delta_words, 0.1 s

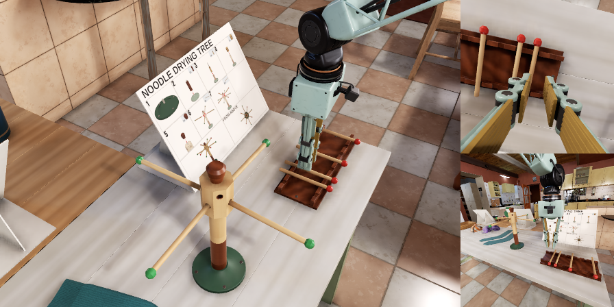R 190 741 800, 0 100 -2, -45 -2 -89, 23. Camera 856, 0 67 74, 100 0 0

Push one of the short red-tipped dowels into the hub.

R right 4 down 19 away 9 tipaway 1 cw 4
